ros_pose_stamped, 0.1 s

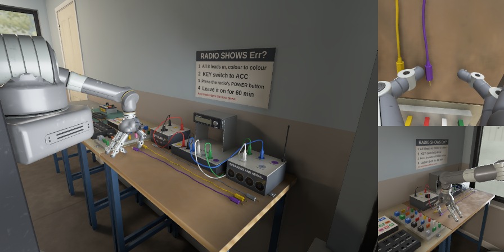R 593 118 880, 0 0 -100, -93 38 0, 64, tips 0 -45 170, 30 125 157, 0 43 172, -30 122 160. Base. Camera -263 -507 1323, 90 32 -29, 34 -94 1
pose: {position: {x: 0.5931, y: 0.1179, z: 0.8804}, orientation: {x: -0.557, y: 0.830, z: 0.001, w: 0.000}}
gripper: {position: 0.0639}
thumb: {thumb_x: 0.0000, thumb_y: -0.0447, thumb_z: 0.1697}
index: {index_x: 0.0303, index_y: 0.1245, index_z: 0.1569}
middle: {middle_x: 0.0000, middle_y: 0.0426, middle_z: 0.1719}
ring: {ring_x: -0.0303, ring_y: 0.1217, ring_z: 0.1597}
base: {forward: 0.0000, left: 0.0000, turn_left: 0.000}

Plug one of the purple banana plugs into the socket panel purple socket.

pose: {position: {x: 0.5948, y: 0.1170, z: 0.8803}, orientation: {x: -0.564, y: 0.826, z: 0.001, w: 0.000}}
gripper: {position: 0.0600}
thumb: {thumb_x: 0.0000, thumb_y: -0.0427, thumb_z: 0.1677}
index: {index_x: 0.0303, index_y: 0.1247, index_z: 0.1568}
middle: {middle_x: 0.0000, middle_y: 0.0386, middle_z: 0.1660}
ring: {ring_x: -0.0303, ring_y: 0.1254, ring_z: 0.1561}
